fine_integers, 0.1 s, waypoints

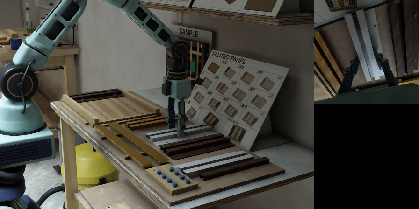R 538 -75 900, 0 1 -100, -3 -100 -1, 53. Base. Camera -220 -1288 1418, 47 83 -29, 87 -49 0
53792,-7467,89994,-31354,473,26,5279,0,0,0

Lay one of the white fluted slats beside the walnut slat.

53765,-7399,92503,-31406,469,-103,4009,-19,-79,-4
